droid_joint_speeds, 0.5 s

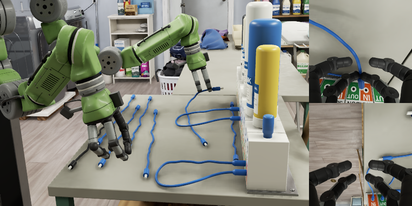R joints 33 -16 77 66 130 148 2, 478 -406 98, 30 0 -95, 0 100 0, 26, tips 18 -21 130, 18 21 130, -18 16 147, -18 -16 147. L joints 8 14 49 56 47 -130 -43, 636 278 59, 27 4 -96, -15 99 0, 26, tips 18 21 131, 18 -21 130, -18 -8 145, -18 8 142. Torso joints 604. Base. Camera 709 -1188 463, -17 94 -29, 98 17 -4

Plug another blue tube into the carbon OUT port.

[0.00, -0.01, 0.00, 0.01, 0.01, -0.01, 0.00, 0.79, 0.000, 0.000, 0.000, 0.000, 0.000, 0.000, 0.000, 0.000, 0.000, 0.000, 0.000, 0.000, 0.03, 0.28, -0.32, -0.14, -0.07, 0.29, -0.54, 0.79, 0.000, 0.000, 0.000, 0.000, 0.000, 0.000, 0.000, 0.000, 0.000, 0.000, 0.000, 0.000, 0.002, 0.000, 0.000, 0.000]
